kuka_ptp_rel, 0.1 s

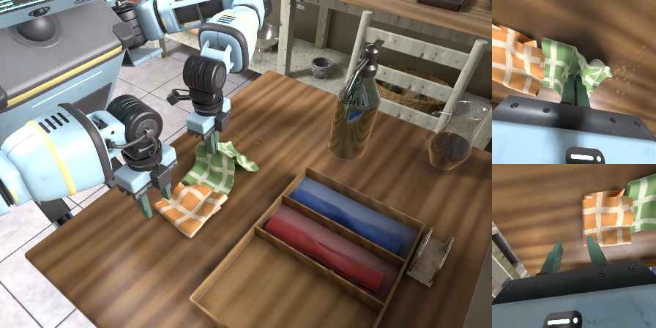R joints 137 21 -96 104 101 -86 -100, 467 -44 866, 0 -1 -100, -5 100 -1, 45. L joints 142 44 -106 124 -82 81 84, 429 172 837, 0 1 -100, -12 99 1, 2. Torso joints 288. Base. Camera 897 -307 1446, -43 56 -71, 80 60 0

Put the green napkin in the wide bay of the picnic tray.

R: PTP_REL {A1 0.16, A2 -0.06, A3 -0.42, A4 -0.03, A5 0.12, A6 0.37, A7 -0.07}
L: PTP_REL {A1 -0.21, A2 0.03, A3 -0.68, A4 0.02, A5 -0.52, A6 -0.59, A7 -0.06}
L: GRIP(0.0)
SET_torso({t1 1.0})
